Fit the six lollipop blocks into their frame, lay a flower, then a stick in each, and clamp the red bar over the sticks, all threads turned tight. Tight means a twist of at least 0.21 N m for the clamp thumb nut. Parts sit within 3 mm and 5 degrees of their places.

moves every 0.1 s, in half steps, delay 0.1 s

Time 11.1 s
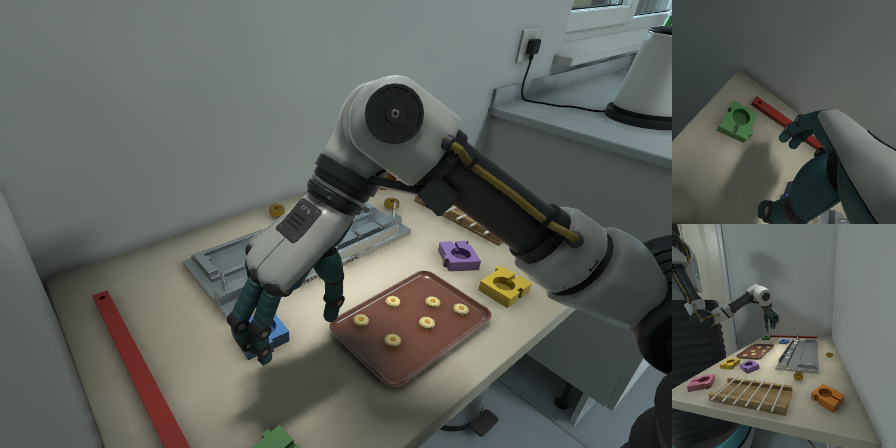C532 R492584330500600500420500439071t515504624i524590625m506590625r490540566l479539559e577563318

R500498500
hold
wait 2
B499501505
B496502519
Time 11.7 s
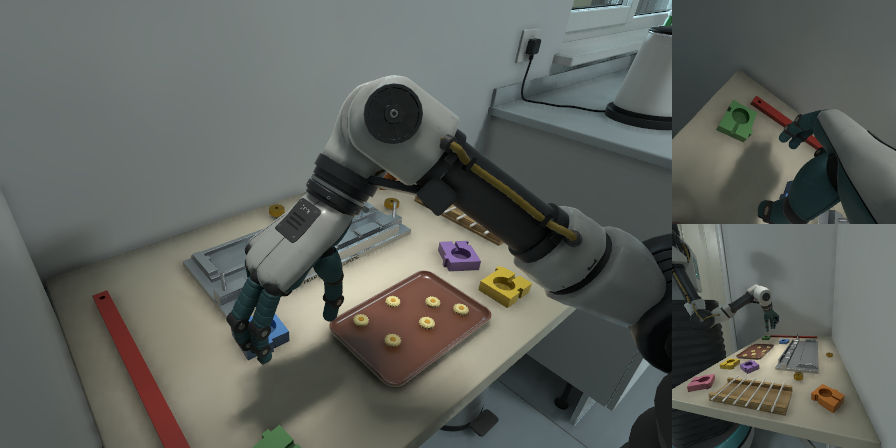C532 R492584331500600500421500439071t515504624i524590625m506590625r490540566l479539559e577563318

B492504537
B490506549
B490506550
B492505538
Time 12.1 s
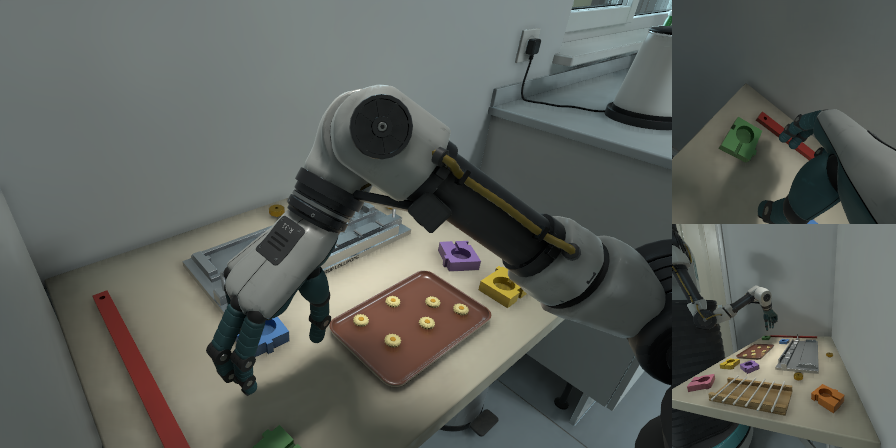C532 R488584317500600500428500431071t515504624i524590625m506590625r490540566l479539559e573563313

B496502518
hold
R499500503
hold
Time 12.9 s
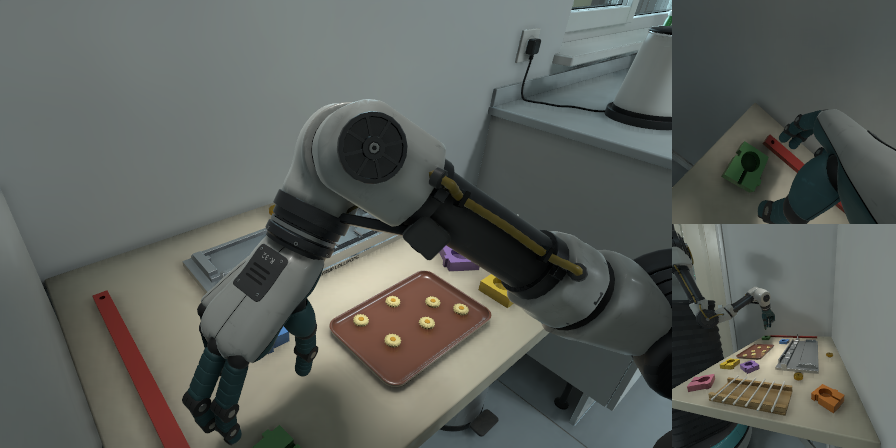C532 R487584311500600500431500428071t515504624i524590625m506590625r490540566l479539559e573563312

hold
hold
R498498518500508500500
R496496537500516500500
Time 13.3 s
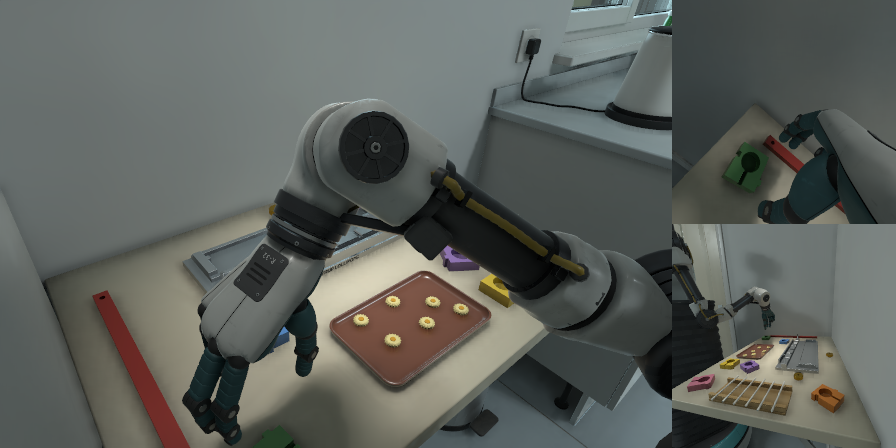C532 R487584311500600500431500428071t515504624i524590625m506590625r490540566l479539559e573563314

R495496548500520500500
R497496546500518500500
R499498528
R501498508502504499500
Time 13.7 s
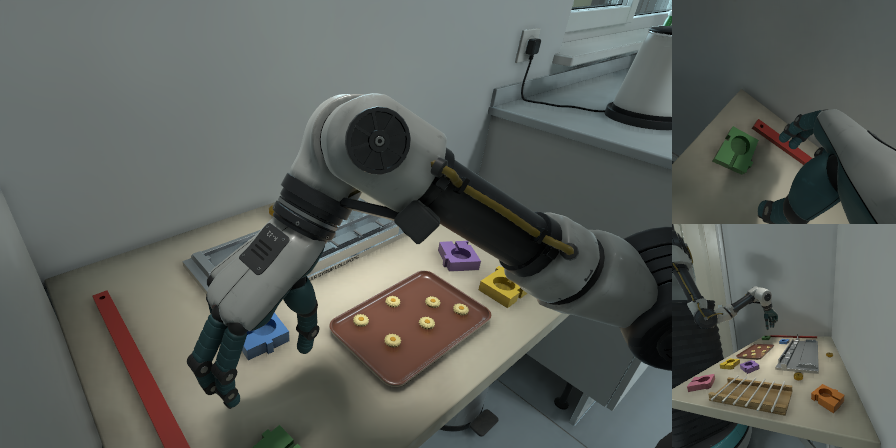C532 R486584321500600500422500437071t515504624i524590625m506590625r490540566l479539559e575562323

hold
hold
hold
hold
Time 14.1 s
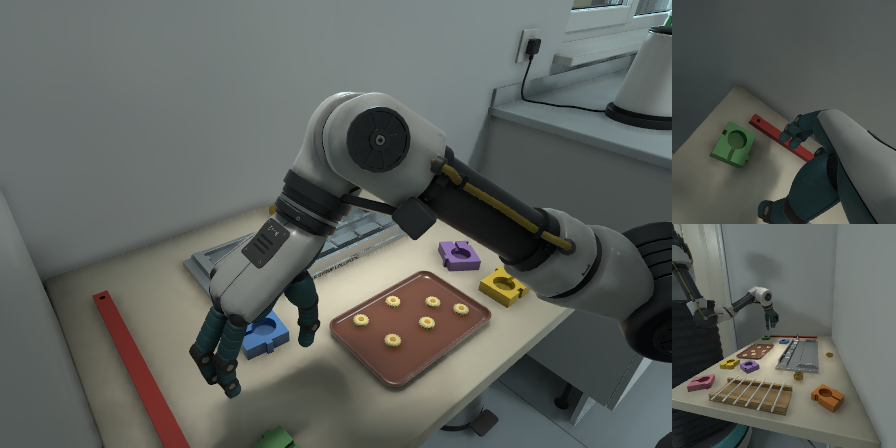C532 R486584321500600500422500438071t515504624i524590625m506590625r490540566l479539559e575562322

B498500505
B491501519
B484502536
B480503544
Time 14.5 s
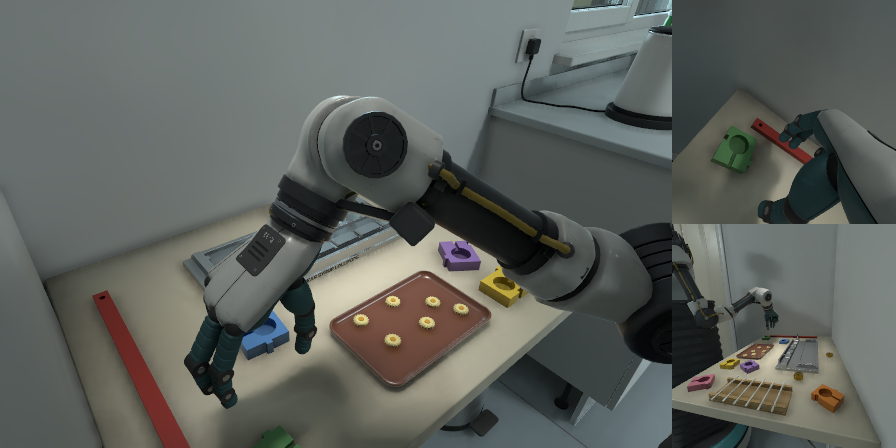C532 R485584315501600500425501434071t515504624i524590625m506590625r490540566l479539559e575562320

B482503539
B488502524
hold
hold
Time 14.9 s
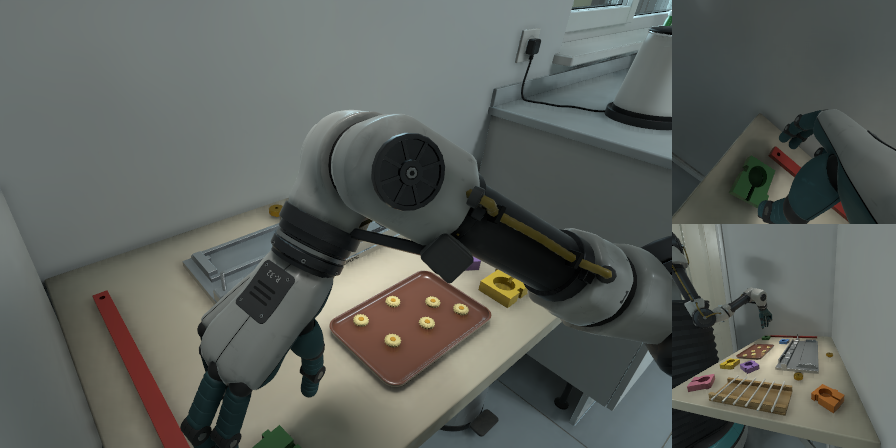C532 R489583305500600501430500428071t515504624i524590625m506590625r490540566l479539559e576562318

hold
hold
hold
hold
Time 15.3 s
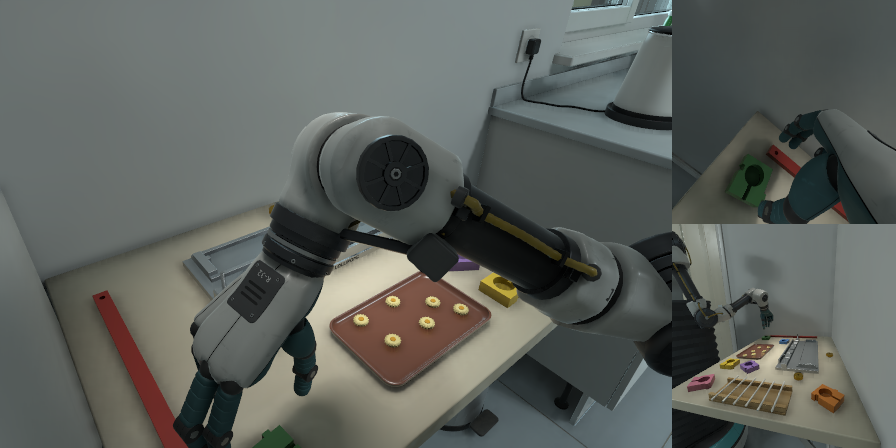C532 R487584306500600500430500428071t515504624i524590625m506590625r490540566l479539559e576562318

hold
hold
hold
R500524498
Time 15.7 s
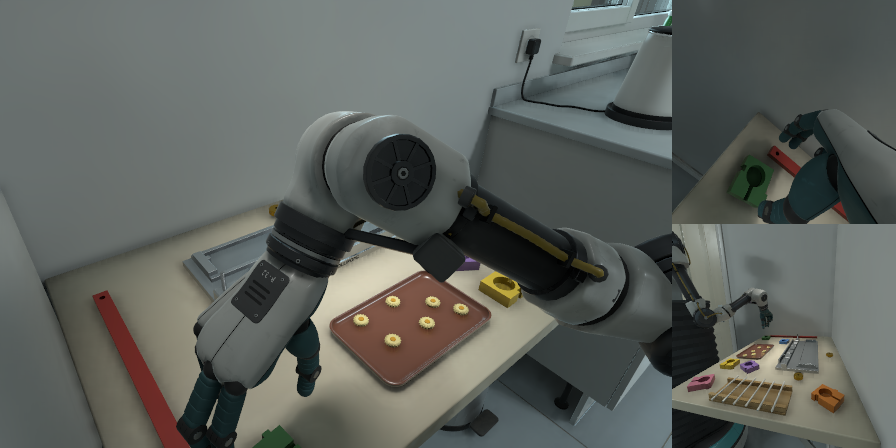C532 R487584306500600500430500428071t515504624i524590625m506590625r490540566l479539559e576562318

R498550500
R500562500
R500554498
R502536498
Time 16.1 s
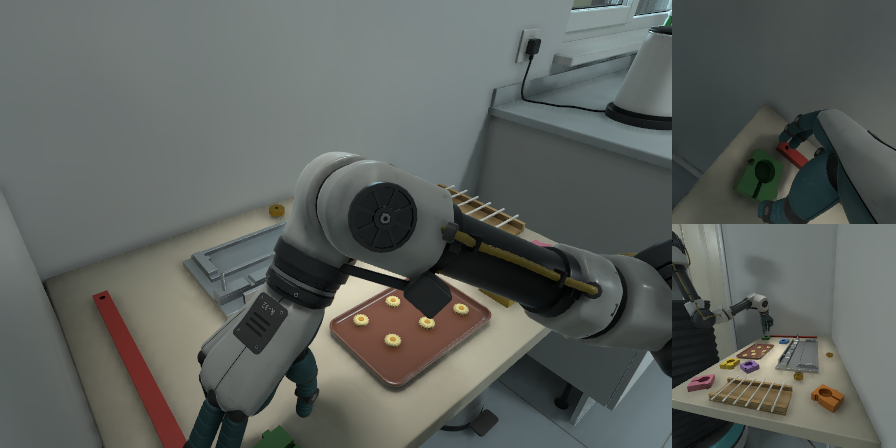C532 R487595306501600500430501428071t515504624i524590625m506590625r490540566l479539559e578563316

hold
hold
hold
hold
R502516498t500505500i500495500m500495500
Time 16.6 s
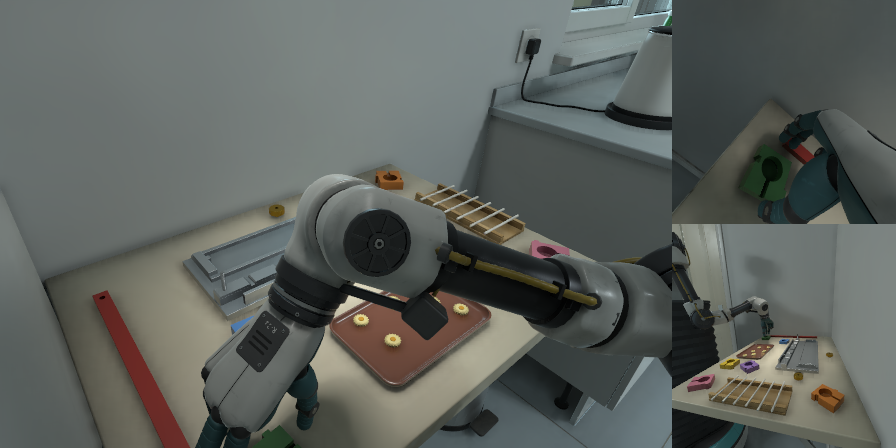C532 R487597306500600500430500428071t515504624i524590625m506590625r490540566l479539559e579563316

R502532498
R504526497t500505500i500495500m500495500
R502508498t500505500i500495500m500495500
Ri500495500m500495500
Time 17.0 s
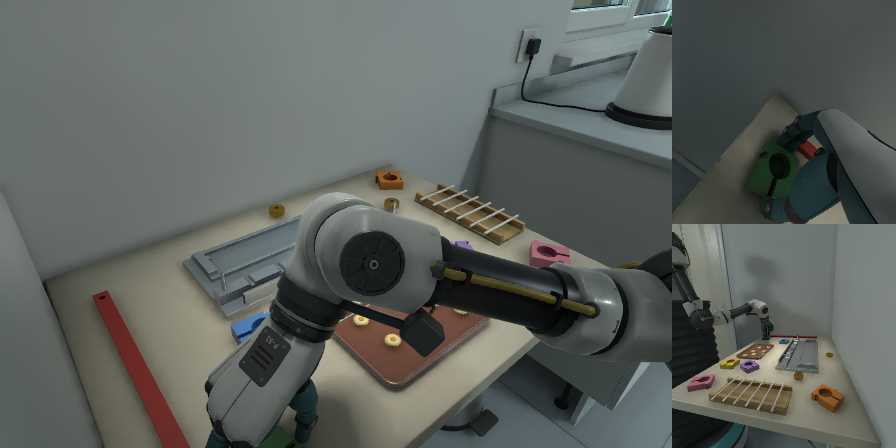C532 R487602306500600500430500428061t515509624i524584625m506585625r490540566l479539559e580563316

Rt500504500i500495500m500495500
Rt500499500i500499500m500495500
Rt500504500i500498500m500498500r500500499
Rt501513499i500495500m500496499r500500497l500500498
Rt501522497i499491499m500492498
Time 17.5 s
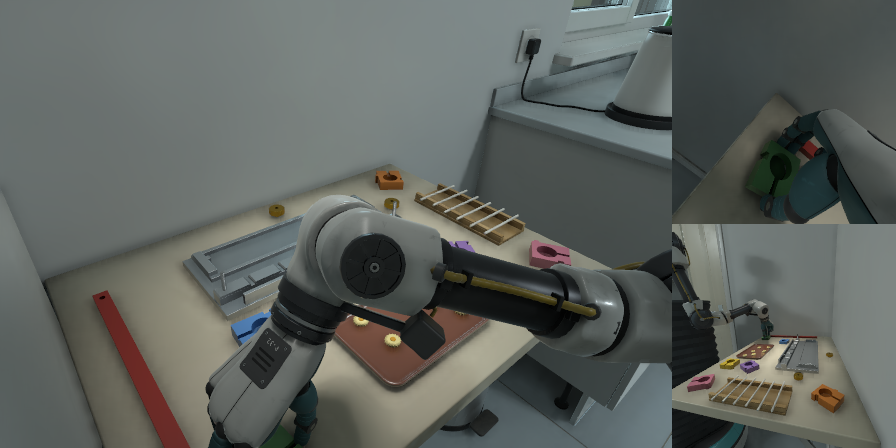C532 R487602306500600500430500428055t515510624i524581625m506580626r490540566l479539559e580563316

Rt501523497i499490499m500490498r500500497l500500497
R500492498t501523496i499487498m500488497r500500497
R500472498r500500497l501501498
R500448500498502500500r500500497l501501498
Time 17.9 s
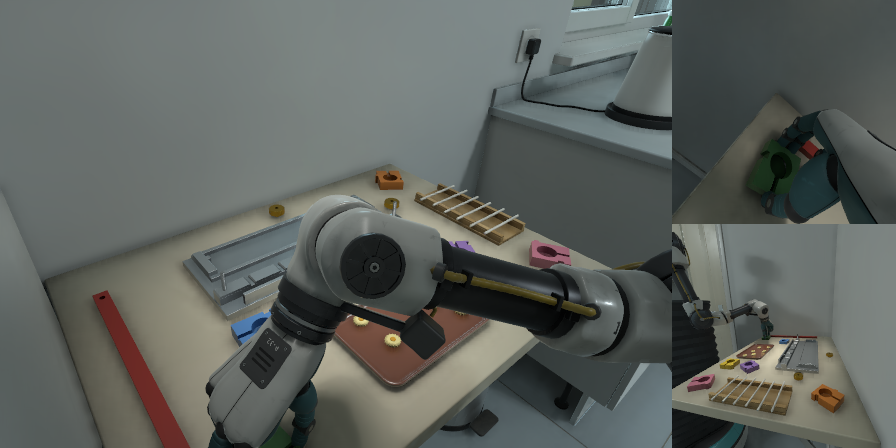C532 R487601306500600500430500428052t515513624i524580625m506580625r490540562l479540556e579563316

R496436511498508500500r500500497l500501498
R491436526500516500500
R485444546500528500500r500501497l500500498
R481456563500538502500
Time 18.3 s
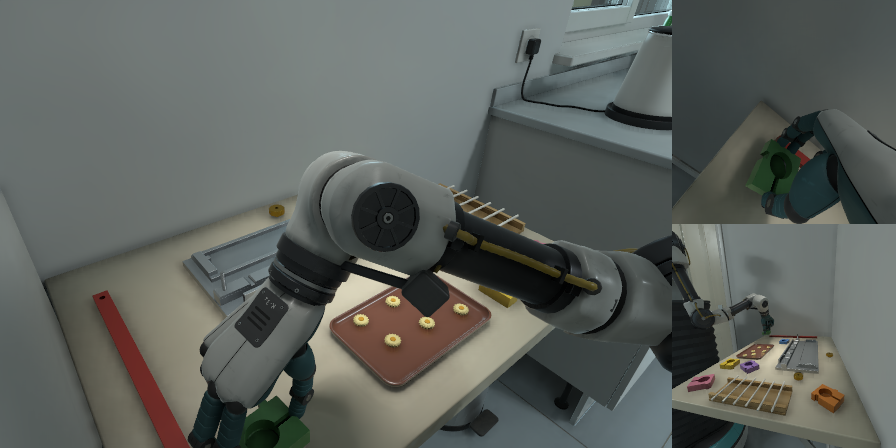C532 R486589309500600500425500434052t515513624i524580625m506580625r490540559l479541554e578562322

R475470577498546502500l500501498
R473480585498552502500r499501499
R470488590500556502500
R469494594500558502500
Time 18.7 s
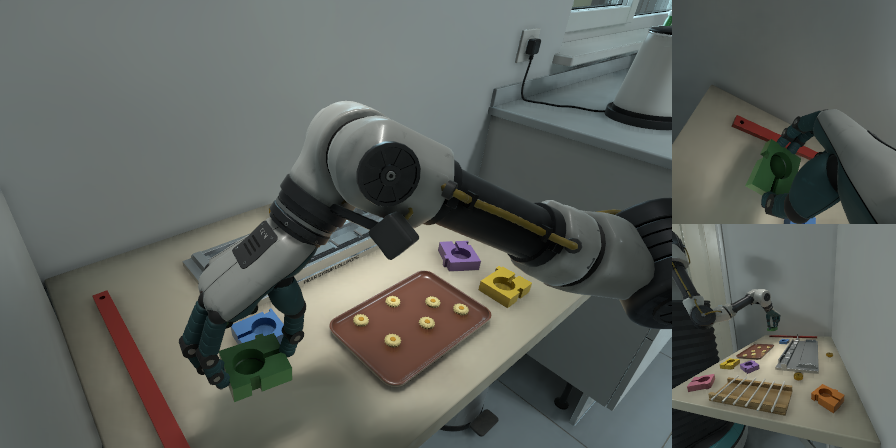C532 R480584326498600499407498463052t515513624i524580625m506580625r490542557l478542551e578559333

R467496595500558502500r500501499
R467498597501560504500
R468498599501560504500
R468498599503560504500
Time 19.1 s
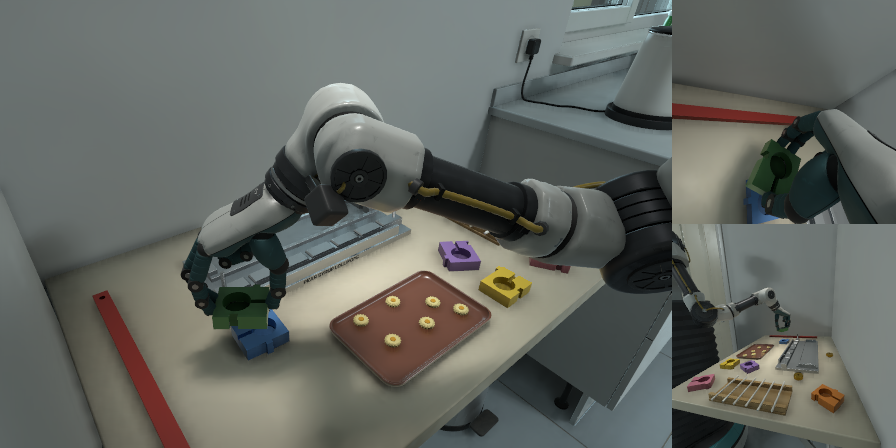C532 R473584346496600499400496504052t515513624i524580625m506580625r490542556l478542551e576556339

R467496597502560502500
R467496595502560502500
R467498597502560502500
R467500595503560504500
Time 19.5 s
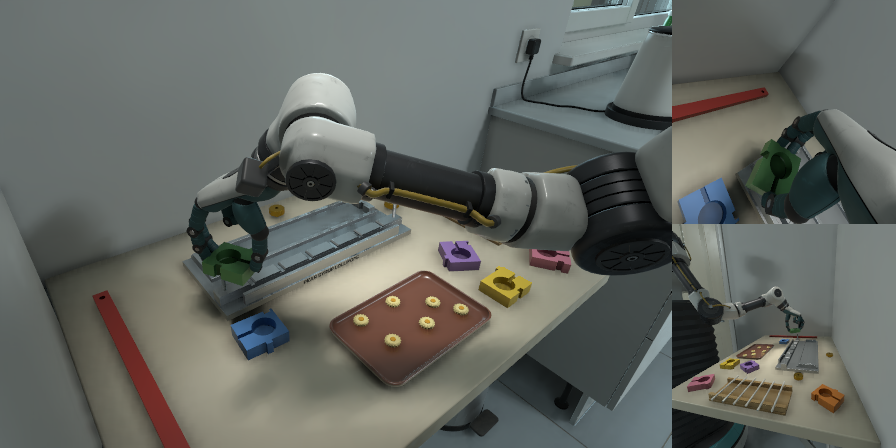C532 R466584367495600501411495545052t515513624i524580625m506580625r490542556l478542551e566552340

R469508588504556501500
R475520577504550501500
R484536548502532502500
R493546524502518500500
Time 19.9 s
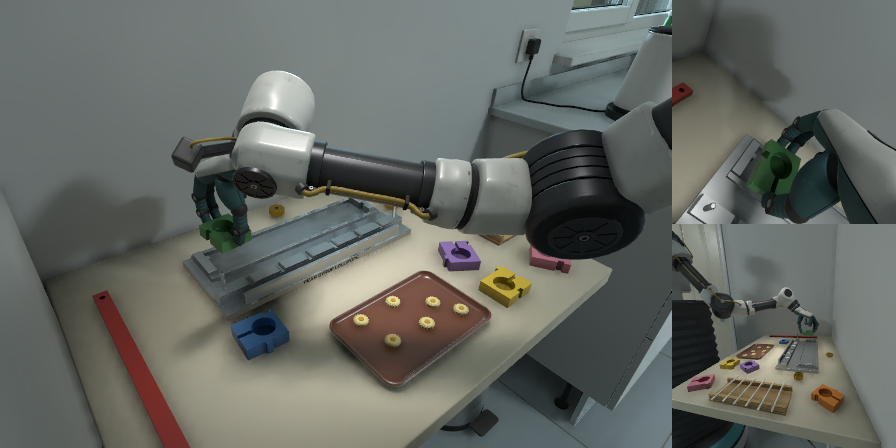C532 R460587385495600504434494575052t515513624i524580625m506580625r490542556l478542551e555546338

R499532506
hold
hold
hold
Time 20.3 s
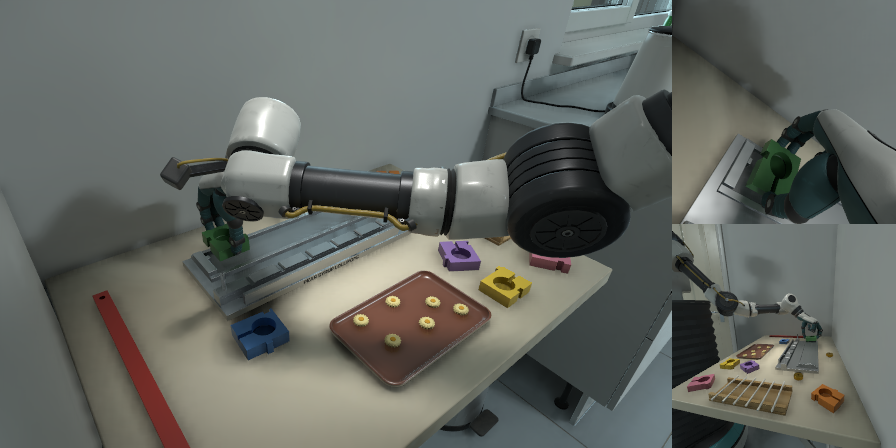C532 R460593387496600505437493578052t515513624i524580625m506580625r490542556l478542551e553546337

Rt503523497r500501500
hold
hold
R504494497
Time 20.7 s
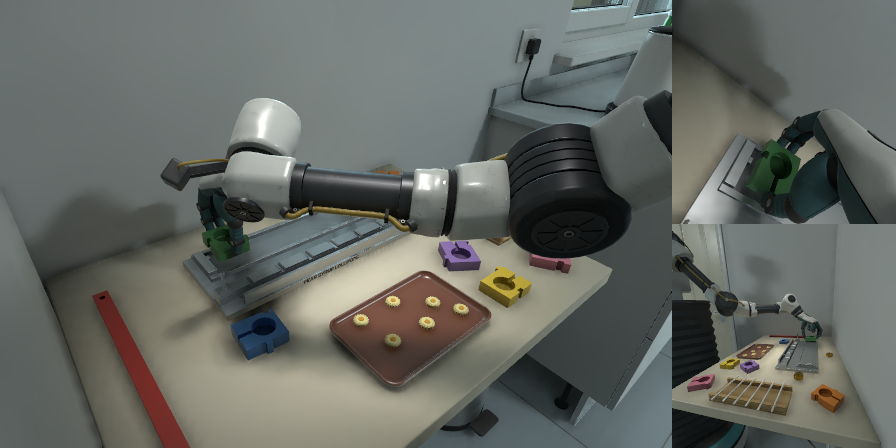C532 R460593387496600505437493578052t516513625i524580625m506580625r490543556l478542551e553546337

hold
hold
hold
R502506498500498502500
R502518498t501523496
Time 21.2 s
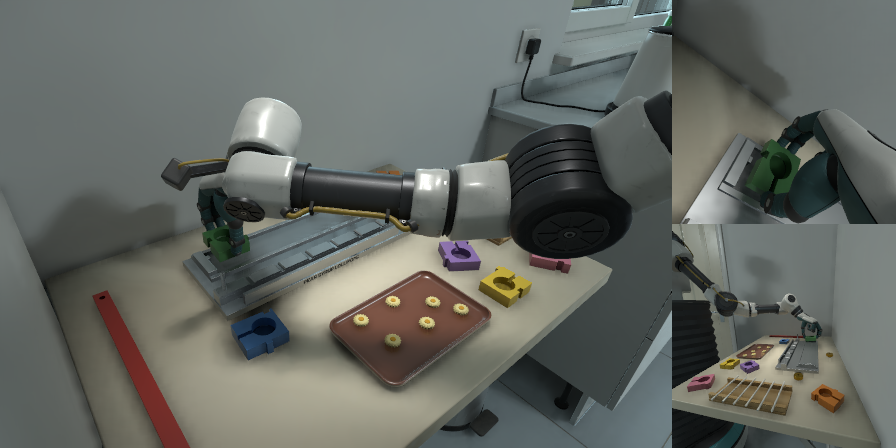C532 R460593387496600505437493577052t516513625i524580625m506580625r490543556l478542551e553546337

R504522497
R504516497
R503508495
R505502493498500500500
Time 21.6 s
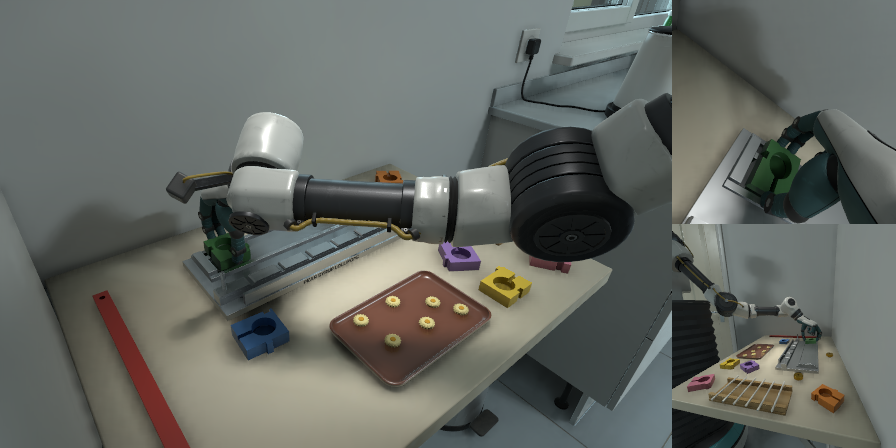C532 R460598387495600505436493577052t516513625i524580625m506580625r490543556l478542551e553547336

R503498495495500497500
R502500500492500493500
R500500500492500493500
R498500498493500495500
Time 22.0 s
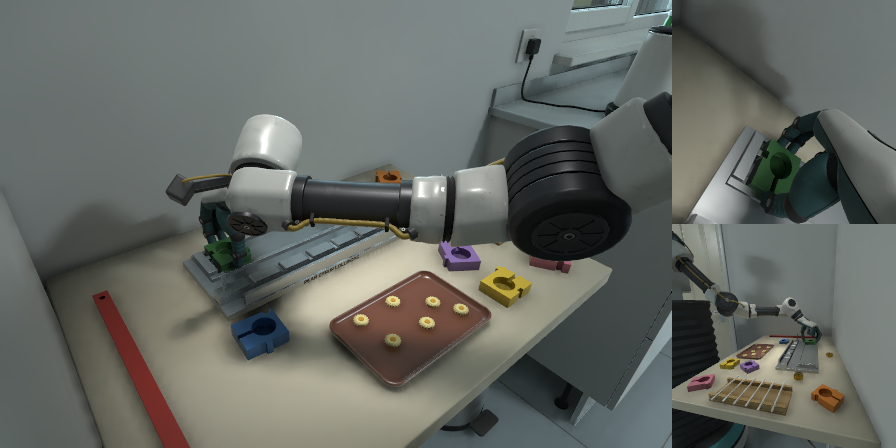C532 R460599386498600501436498577052t516513625i524580625m506580625r490543556l478542551e551545336

R495498497495500497500
hold
R499496494
R499496494
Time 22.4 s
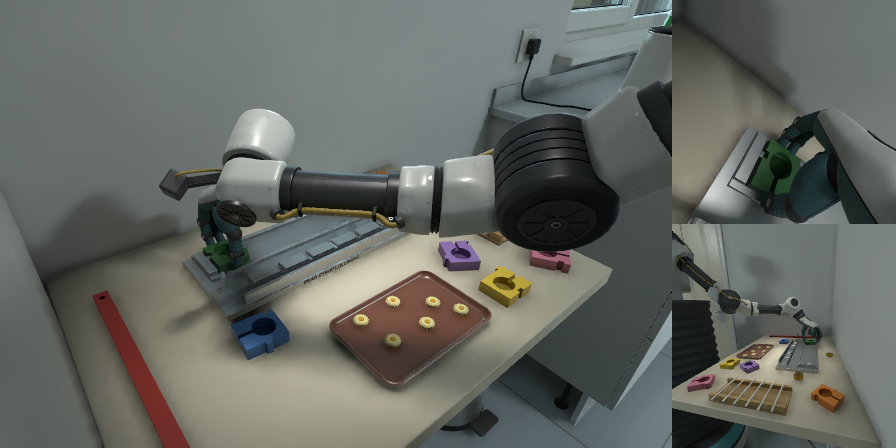C532 R459599386500600499436501577052t516513625i524580625m506579625r490543556l478542551e549543336

hold
R499496496
Rt500523496
hold
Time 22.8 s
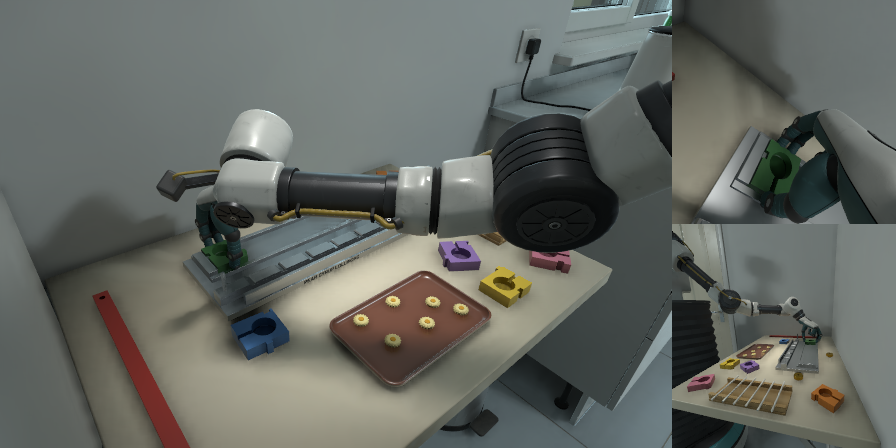C532 R459599386500600499436501577052t516513625i524580625m506580625r490543556l478542551e549543336

hold
Rt500512499i500494500m500495500
R502494498t501500500i500501500m500499500
R502492498t501498500i500502500m500502500
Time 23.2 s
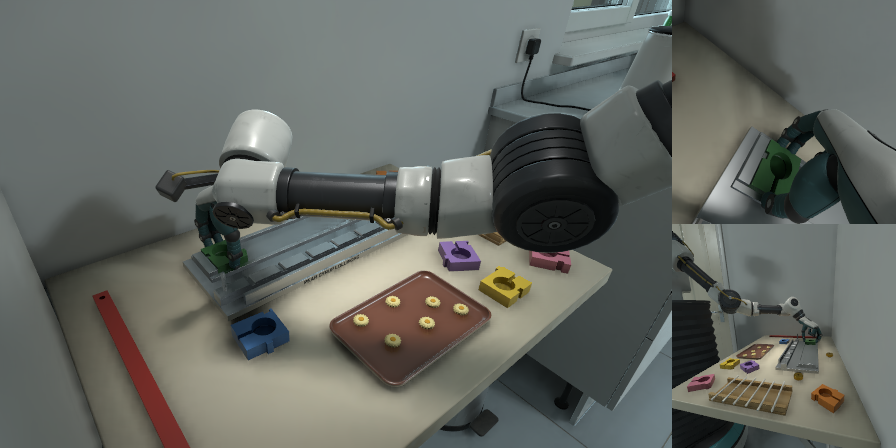C532 R459599385500600499436501577053t515512625i524580625m506580625r490543556l478542551e549543336

R502488500t500496500i500504500m500504500
R502474500t500491500i500509500m500510500r500499502l500499501
R504460497500498500500r500500504l500500503
R509444492500496500500t500496500m500505500r500499504l500499504
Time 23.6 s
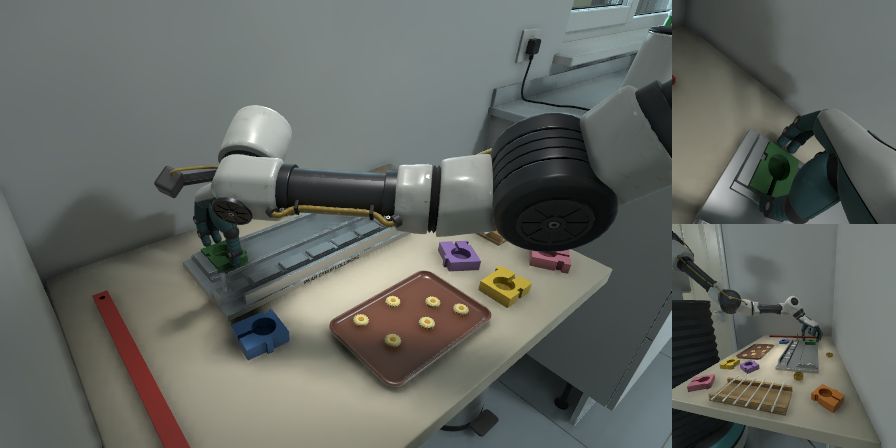C532 R458596386500600499436501577067t515505625i524587625m506587626r490543557l478541552e549543336

R515436485500492500500r500497504l501497504
R532444467500478500500t500501500r500497504l501498504
R552462446500466500500r500499505l501499504
R569480428500454500500
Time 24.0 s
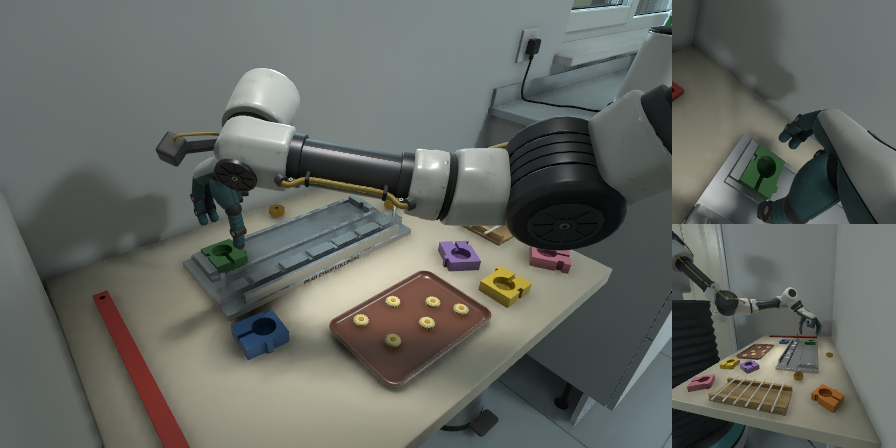C532 R463585381500600499428501570072t515503625i524590625m506590625r490540563l479539557e560548341

R573490421500450500500r500500502
R577496417500446500500
R576498415500446500500
R576498415500444500500
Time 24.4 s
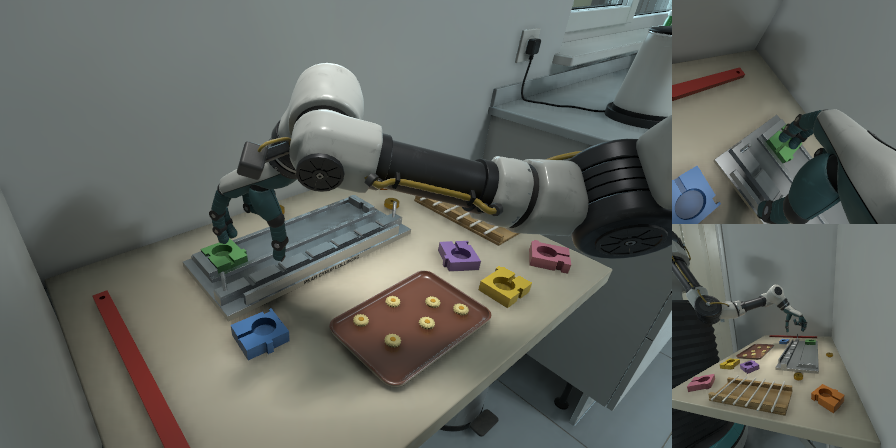C532 R478584365500600500409500541072t515503625i524590625m506590625r490540566l479539559e581553347

R576498415498446500500
R576498415498446498500
R573498417500448498500
R563498430500454500500
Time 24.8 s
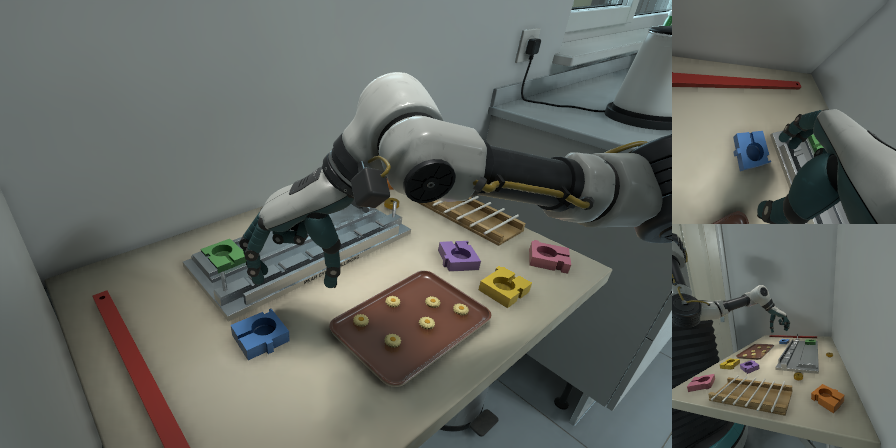C532 R493584348500600500400500504072t515503625i524590625m506590625r490540566l479539559e597551353

R548500445498464500500
R526500468498480500500
hold
hold
